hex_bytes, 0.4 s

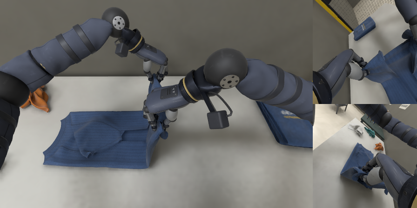R 1 343 228, -10 99 1, -99 -10 10, 4, tips 15 31 124, 22 50 126, 4 51 127, -13 48 123, -28 87 110. L 0 342 422, 2 100 0, -100 2 -8, 3, tips 15 -34 125, 21 -52 126, 6 -52 126, -12 -48 122, -27 -88 110. Base. Head 0 48. Camera 1364, 0 74 67, 100 0 0

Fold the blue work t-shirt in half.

864B607C07C48107FBFFF8008008008008008008008008008008008008008008007C9B4D74B89A7FC82DFFF800800800800800800800800800800800800800800800800800800800800
